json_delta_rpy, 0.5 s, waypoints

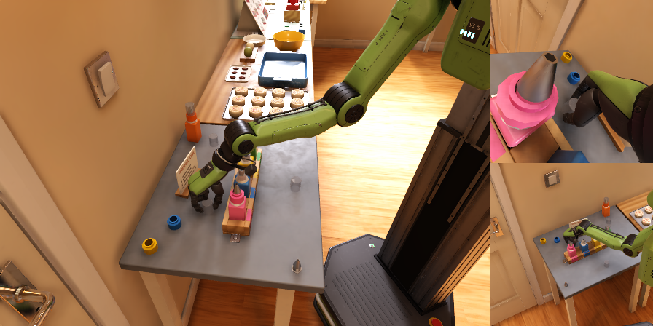R 643 -170 16, 0 0 -100, 100 -4 0, 12, tips 15 27 124, 15 64 125, 6 43 69, -10 40 61. Base. Camera 738 396 657, -26 -71 -65, -93 36 -2

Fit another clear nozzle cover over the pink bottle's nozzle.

{"arm": {"position": {"x": 0.1, "y": 0.2, "z": 11.5}, "rotation": {"roll": 0.1, "pitch": 0.0, "yaw": 0.0}, "grip": 0.00, "thumb": {"thumb_x": 2.1, "thumb_y": 20.8, "thumb_z": -5.9}, "index": {"index_x": 2.7, "index_y": -18.1, "index_z": -6.0}, "middle": {"middle_x": 0.1, "middle_y": 0.1, "middle_z": -4.9}, "ring": {"ring_x": 0.0, "ring_y": 1.3, "ring_z": -3.9}}}
